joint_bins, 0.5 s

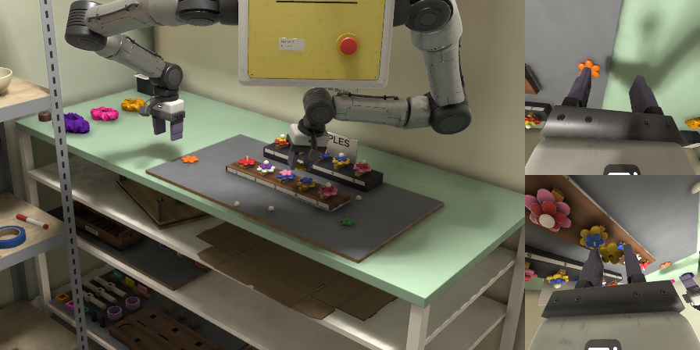R joints 32 24 -93 123 19 -84 80, 241 4 110, 19 22 -96, -30 94 16, 34. L joints 63 56 -101 89 73 -57 -1, 472 380 100, 0 0 -100, 65 76 0, 61. Torso joints 510. Base. Camera -1465 89 836, 91 1 -41, 1 -100 1

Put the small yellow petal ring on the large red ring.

146 73 161 49 180 110 128 93 128 128 128 128 128 128 128 166 128 128 128 128
